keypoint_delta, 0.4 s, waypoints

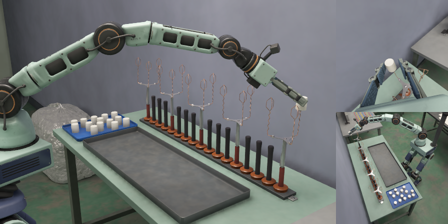R 401 373 1229, 80 59 4, 5 0 -100, 46. Base. Camera 696, -1 32 95, 100 2 0

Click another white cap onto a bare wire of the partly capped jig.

R494494500499500500499500500 B500500500
